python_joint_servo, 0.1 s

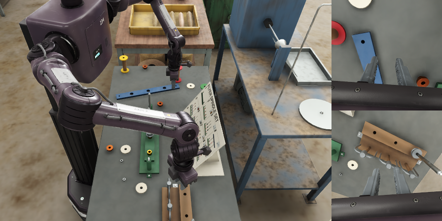R joints 104 43 -126 78 -66 16 -102, 554 -327 265, 0 1 -100, 73 -68 -1, 26. L joints 70 72 -118 96 -43 -11 -52, 342 404 71, 0 0 -100, 29 -96 0, 34. Torso joints 870. Base. Camera 621 -809 1124, -18 67 -72, 96 27 2
right.servo_j([1.813, 0.759, -2.200, 1.358, -1.147, 0.272, -1.789])
right.gripper.move(0.026)
left.servo_j([1.213, 1.259, -2.062, 1.682, -0.745, -0.192, -0.905])
left.gripper.move(0.034)
torso.move(0.870)
base.move(0.000, 0.000, 0.000)

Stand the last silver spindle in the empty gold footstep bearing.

right.servo_j([1.748, 0.708, -2.184, 1.102, -1.170, 0.342, -1.968])
left.servo_j([1.210, 1.255, -2.063, 1.677, -0.741, -0.191, -0.905])
torso.move(0.872)
